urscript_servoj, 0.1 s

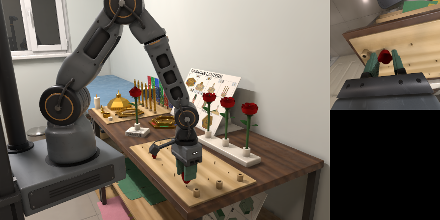R joints 38 29 129 0 21 -27, 330 -211 57, 0 0 -100, 19 98 0, 34. Torso joints 586. Base. Camera -167 -760 476, 58 76 -28, 79 -61 -2
servoj([0.6636, 0.5144, 2.2527, -0.0008, 0.3687, -0.4702])
rq_move(163)
set_torso([0.586])
set_base([0.000, 0.000, 0.0000])

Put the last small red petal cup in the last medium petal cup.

servoj([0.5920, 0.4738, 2.2263, -0.0015, 0.4364, -0.3993])
rq_move(177)
set_base([0.000, 0.000, 0.0003])
